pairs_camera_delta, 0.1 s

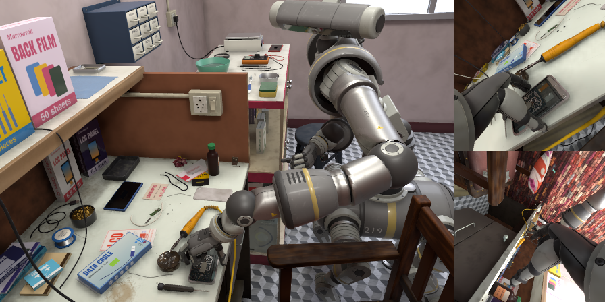R 188 56 1070, -93 30 20, -3 51 -86, 56, tips 12 -7 104, 13 85 105, 5 37 62, -8 34 55, -18 33 50. L -52 260 799, 5 86 51, 99 2 -14, 72, tips 12 3 105, 20 -80 106, 5 -81 105, -9 -34 53, -18 -33 48. Camera 1386, -6 -86 -50

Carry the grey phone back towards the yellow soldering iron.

R: position x=+0 y=+0 z=+0 grip=+1 thumb thumb_x=+0 thumb_y=+0 thumb_z=+0 index index_x=+0 index_y=+1 index_z=+0 middle middle_x=+0 middle_y=+0 middle_z=-1 ring ring_x=+0 ring_y=+0 ring_z=+0 little little_x=+0 little_y=+0 little_z=+0 | L: position x=+0 y=+1 z=+0 rotation rx=+0.0 ry=+0.0 rz=+0.0 grip=-15 thumb thumb_x=+0 thumb_y=-12 thumb_z=+2 index index_x=+0 index_y=+6 index_z=+1 middle middle_x=+0 middle_y=+7 middle_z=+1 ring ring_x=+0 ring_y=-1 ring_z=-2 little little_x=+0 little_y=-1 little_z=-2
